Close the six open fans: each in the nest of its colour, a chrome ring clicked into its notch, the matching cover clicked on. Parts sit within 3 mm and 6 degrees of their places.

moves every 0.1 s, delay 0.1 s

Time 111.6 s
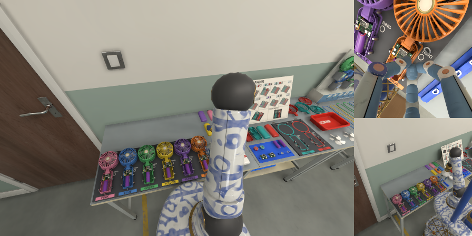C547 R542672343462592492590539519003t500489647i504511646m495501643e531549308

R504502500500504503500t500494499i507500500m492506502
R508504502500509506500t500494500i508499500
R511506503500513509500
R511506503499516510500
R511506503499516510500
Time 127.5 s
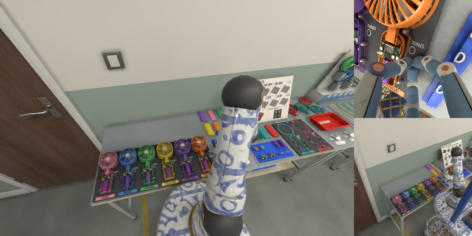C547 R547679340453588504588547492004t500490646i508504646m490505646e540553312

R501501498500518500500
R500501498500518500500
R500501498500516500500
R500501498500510500500
hold
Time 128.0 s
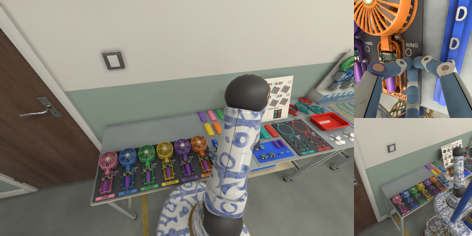C547 R547679340457588518581547465004t500490646i508504646m490505646e540551309

R501501499t500499500i499501500m501500499
Rt500495501i503503501m498502500
Rt500493501i506504501m496503500
hold
Ri504503500
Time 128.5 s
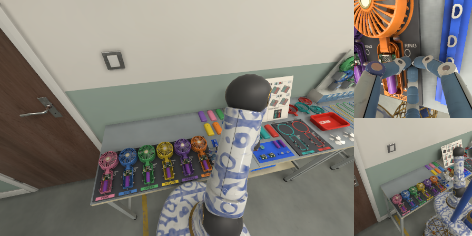C547 R547679340457588519580547463009t500487647i510506647m489506646e541551309

hold
Ri501501500
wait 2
R500500499
R500498498
R501496498
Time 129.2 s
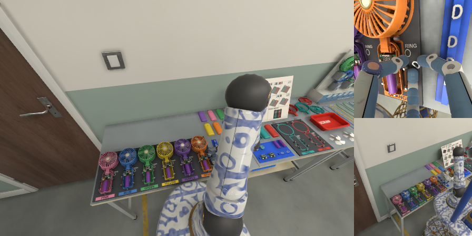C547 R547679340457588519580547463017t500484647i514508647m486508646e540551309

R502494498501498500500
R502493499501494500500
R502494499500489499500
R502496499500484499500
R502498499500482499500
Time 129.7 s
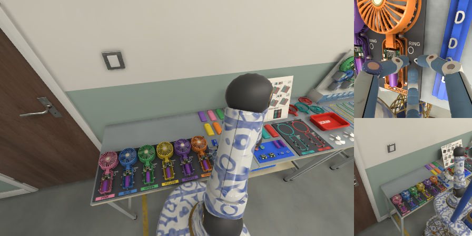C547 R548675340456589515584546473017t500483647i514508647m486508646e540549307

R502498499500482499500
R502498500500482499500
R502499501500482499500
R502499501500482499500
R502499501500482499500
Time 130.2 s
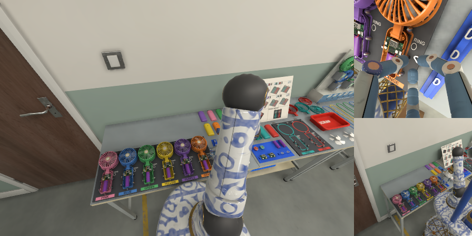C547 R549674340455589500589545503017t500483647i514508647m486508646e539551309

R502500501500482499500
R501501501501482499500
R501501502501482499500
R502500502500482499500
R502501502500482498500
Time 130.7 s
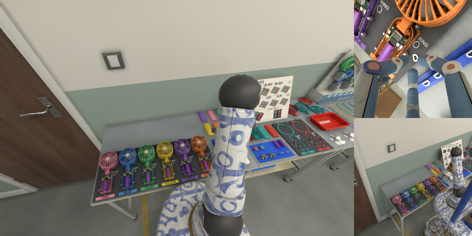C547 R550674341459590486584543534017t500483647i514508647m486508646e538553312

R501501501501481498500
R501501501500482499500
R502501502500482499500e491512514
R501501502500482499500
R500501501501482499500
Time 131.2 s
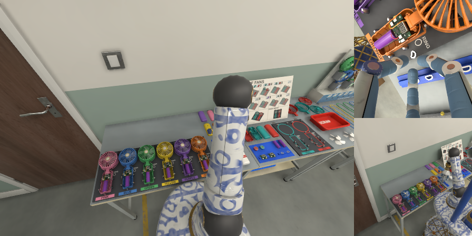C547 R550674342468591473568541561017t500483647i514508647m486508646e535555315

R501502501501482499500
R502502502500482499500
R502501502500482498500
R501501501500484498500
R501501500500490499500
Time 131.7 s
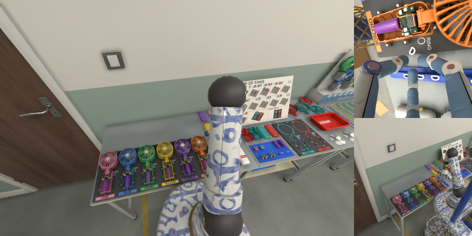C547 R551675343481592466544539580017t500483647i514508647m486508646e532556316

R501501499500496500500
hold
R500500499
hold
R499501497
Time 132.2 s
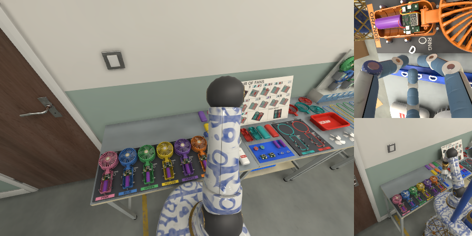C547 R552675344483592464539539583017t500483647i514508647m486508646e531556316

R497502495
R496502495
R496501495
R497501495500499500500
R497502495
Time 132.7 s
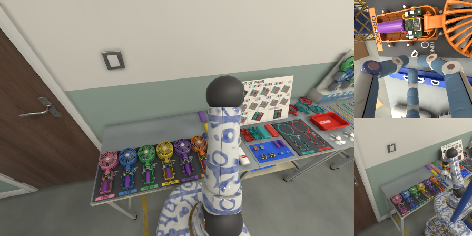C547 R550675342483592464539539583017t500483647i514508647m486508646e530555316

R496502495
R496502495
R496502495501499500500
R497502496
R497502496
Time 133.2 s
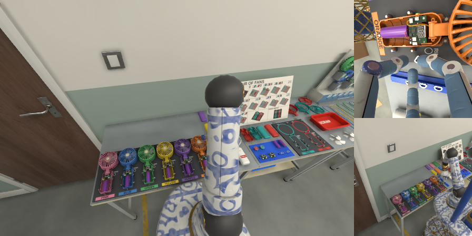C547 R548676340484592465538539584017t500483647i514508647m486508646e529555315

R497503496
R499504497
R500505498
R500504498
R500503498
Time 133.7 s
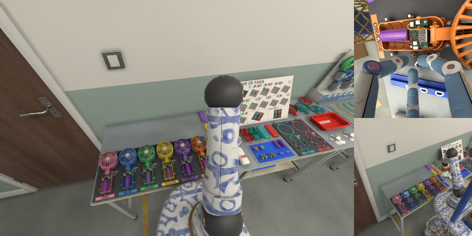C547 R547678339484592465538539584017t500483647i514508647m486508646e529555315

R501502499
R501502499
hold
hold
R500502499
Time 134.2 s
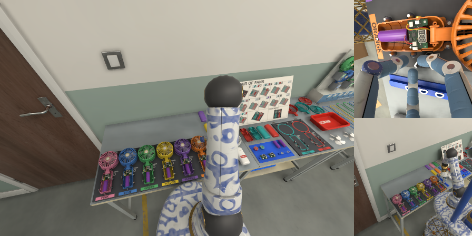C547 R547678339484592465538539584017t500483647i514508647m486508646e529555315

hold
R501502499
hold
hold
R500502498
hold
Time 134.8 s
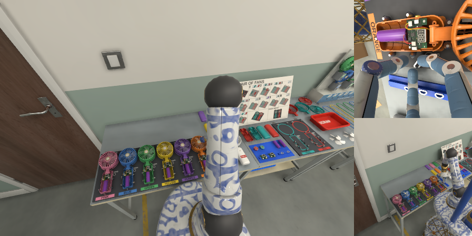C547 R547679339484592465538539584017t500483647i514508647m486508646e529556316

R500500499
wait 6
R501501498
R501502498499500500500
hold
R500500499500500500500
hold
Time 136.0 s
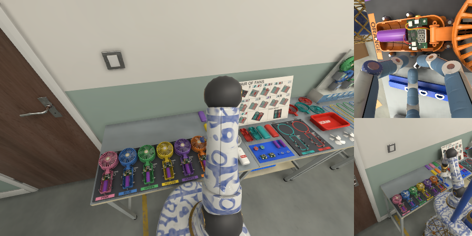C547 R547679339484592464538540584016t500483647i514508646m486508646e529556316

hold
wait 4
R501502498
R501502498501499500500
R500500499500500500500
hold
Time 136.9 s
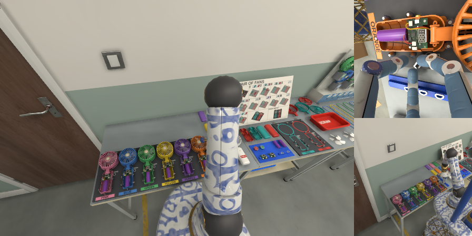C547 R547679339484592465537539584016t500483647i514508646m486508646e529556316

R500501499500500500500
hold
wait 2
R501501498500499500500t500503500i498499500m502499500
Rt500505500i496498500m504498500
Rt500505500
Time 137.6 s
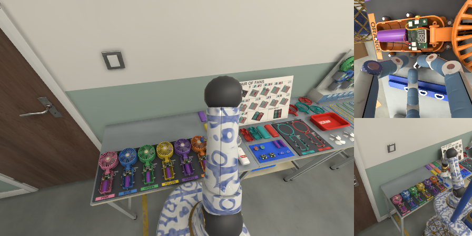C547 R547679339484592464537539584016t500484647i514508646m486508646e529556316

Rt500503499i497498499m503499499
Rt500503499i497498499m503498499
Rt500502499
hold
R500500499
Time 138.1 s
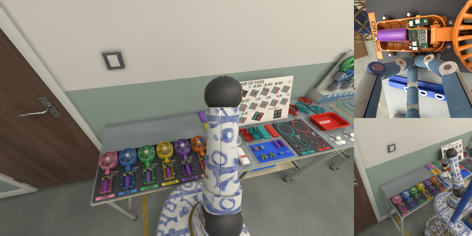C547 R547679339484592464537539584007t500490646i511505647m489505647e529556316

Rt500499501i498501500m502501500
hold
Ri497501500
R501496499
R501492499500501500500m503500499
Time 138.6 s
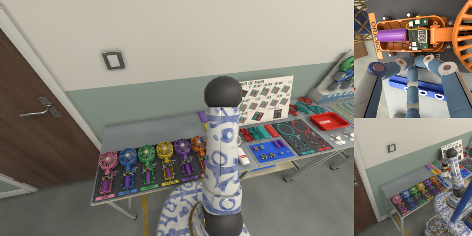C547 R547679339484592464537539584008t500489647i511506647m489506647e529556316

R502491498500507500500
R502492498500514500500i497499499
R501493499501517500500i496499498m504499499
R501494499501518500500
R501495499500519501500
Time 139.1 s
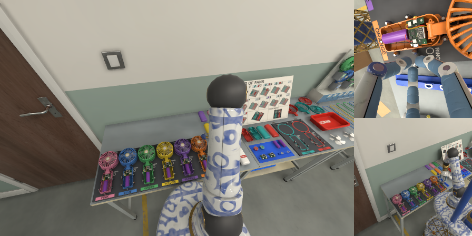C547 R547675339479592468551539577008t500489647i511506648m489506647e530553313

R499496500500518501500i496499498m505499498
R498497501500518500500
R497498501500518500500
R497499501500518500500i495499498m506499497
R496500501501518500500
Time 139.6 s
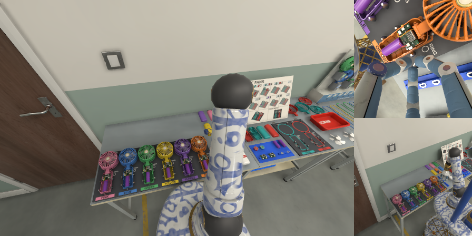C547 R546672340469592476574539555008t500489647i511506647m489506648e532551311

R495500502501519500500m506498497
R496500502500518500500m506498497
R495501502500517500500i494499497
R495501502501516500500m507499497
R498500500501510500500
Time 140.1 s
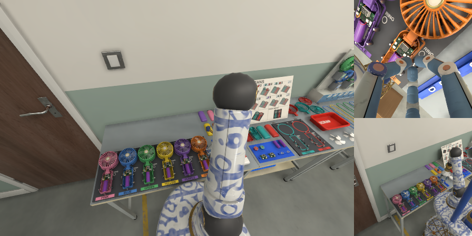C547 R543672342463592488588539527008t500489647i511505647m489505647e532550308

R500500499i493500497m507499496
hold
Rm508499496
hold
Ri492499497
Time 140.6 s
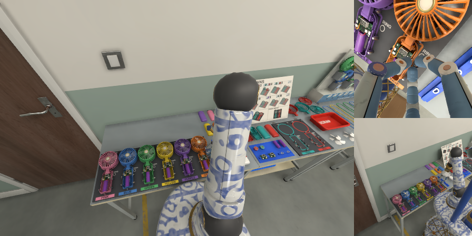C547 R542672343462592492590539519008t500489647i511506647m489505647e533549307

R500501499i492499496
R497505500500499501500i491499496
R495508500500498501500m509499497
R496507500500498500500
R497505499i490499496
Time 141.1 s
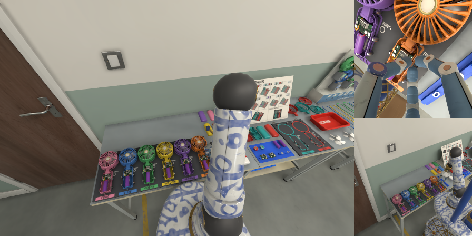C547 R541674343461592491589540521008t500489647i511506647m489505647e533550309

R497504498
Rm510499496
R500502498500500500500
R500502499i490498495m510500495
Ri489498495
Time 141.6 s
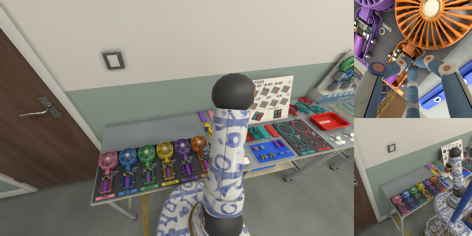C547 R540675343462592491589539521008t500489647i511506647m489505647e532551310

R500501499t500498500i491499495m508501495
Rt500494500i494501495m505503496
Ri495501495m505503496
Ri496502496m504503496
Rt500499500
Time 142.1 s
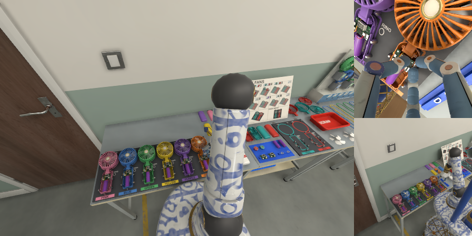C547 R540676343462592491589539521012t500485647i511507646m489508646e532551310

Ri496501498m503501498
Ri497501498
hold
R501500499i497500499m502499500
R501498499i498500500
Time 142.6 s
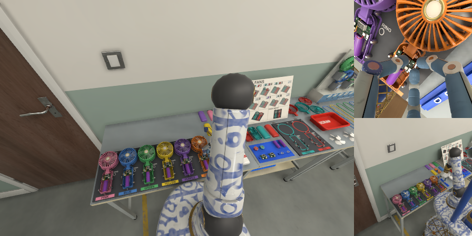C547 R540676343462592491589539521015t500483647i512509644m488510644e532551310

R502496499m501499501
R504496500i499500501
R506496502i500500501m500499501
hold
R502500500i502500501m498499501
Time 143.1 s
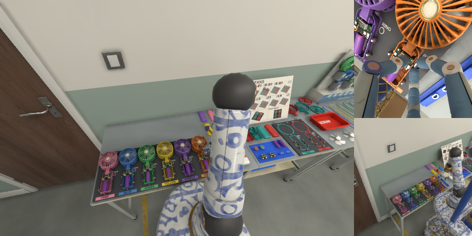C547 R541674344462592491589539521014t500483647i511509645m488509646e532550309

hold
Ri502500501m498500500
hold
Ri501500500
hold
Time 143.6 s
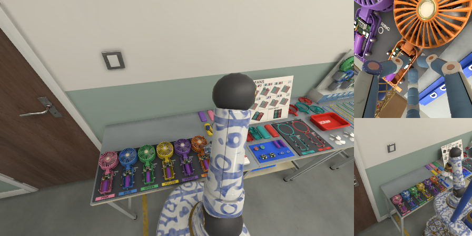C547 R542674344462592491589539521016t500483647i513509647m487508646e533550309

hold
R504500502500504504500
R508500505499508508500
R511500507499510510500
R511500507499511511500
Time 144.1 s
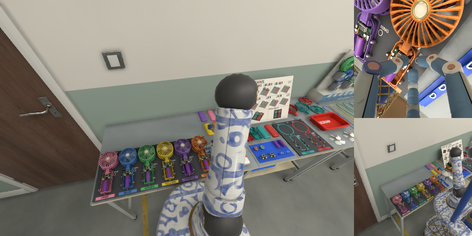C547 R543673346456589493588545516017t500483647i514509646m486508646e535552311

R511500507499511511500
R510500506499509509500
R506501503500505505500
R502501500
hold
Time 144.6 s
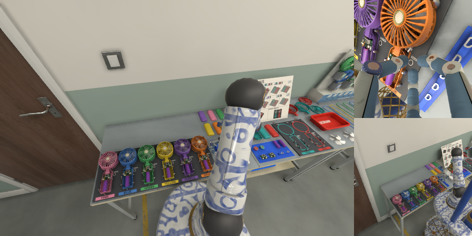C547 R547673350441581499581559501017t500483647i514509646m486508646e544557316

hold
R498501499501496494500
R495502499502492488500
R494502499501490485500
R495502499501489485500
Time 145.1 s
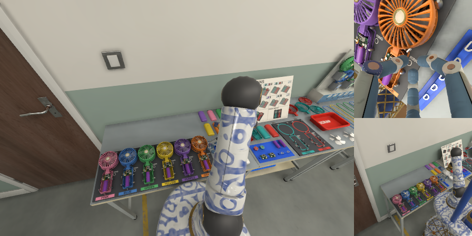C547 R547673350448586497585552506017t500483647i514509646m486508646e540555315

R496502499502489485500
R496503499502490485500e473501502
R496505499501493489500
R497507499501496494500
R500505499
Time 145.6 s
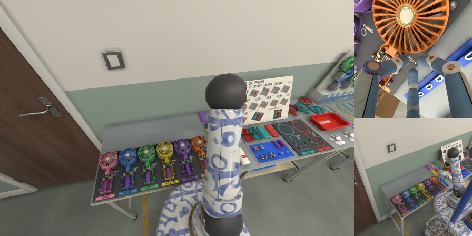C547 R545676350474596492593527524017t500483647i514509646m486508646e529551311

R500502499500499499500
hold
hold
hold
R499503499
R498504499
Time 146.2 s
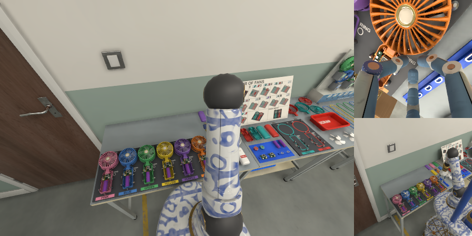C547 R544676350475597492593526526017t500483647i514509646m486508646e527552311

R499504499
hold
hold
R500501499
R500502499
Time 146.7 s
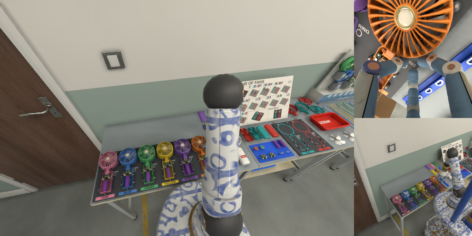C547 R544678350475597492593526526017t500483647i514509646m486508646e527552312

hold
R500502499
hold
hold
R501502498
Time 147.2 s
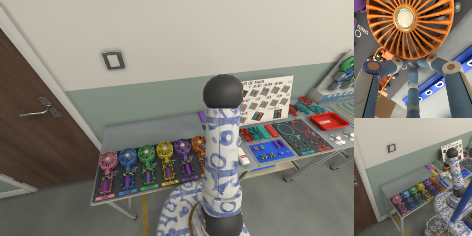C547 R544678350475597492593526526017t500483647i514509646m486508646e527553312

hold
R500501499
R500501499
hold
hold
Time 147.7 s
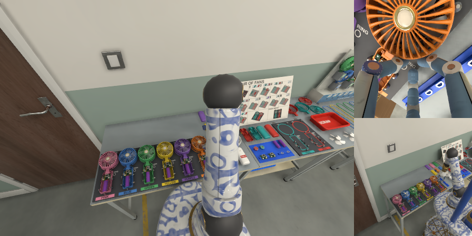C547 R544679350475597492593526526017t500484647i514509646m486508646e528553312

hold
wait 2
R502501499
R503501499
R503501498
R502501498
